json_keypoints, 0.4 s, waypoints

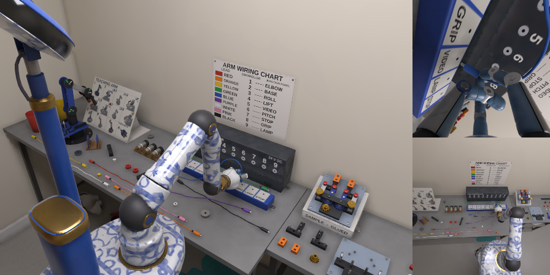R 652 1 900, 92 4 -38, 38 2 93, 14, tips 0 28 102, 8 1 143, -9 2 143. Base. Camera -380 -597 1841, 67 52 -53, 62 -79 1
{"arm": {"points": [541.5, -3.6, 945.5, 646.0, 0.6, 884.2, 658.9, 1.3, 915.8], "thumb": [0.0, 28.1, 102.1], "index": [7.7, 1.2, 143.0], "middle": [-9.2, 2.0, 143.3]}, "base": [0.0, 0.0, 0.000]}

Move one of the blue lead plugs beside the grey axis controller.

{"arm": {"points": [545.6, -9.4, 926.1, 654.7, -1.7, 875.8, 661.6, -2.5, 894.6], "thumb": [0.0, 28.0, 102.2], "index": [-5.1, 0.2, 136.3], "middle": [3.0, 1.5, 137.0]}, "base": [0.1, -0.1, 0.000]}
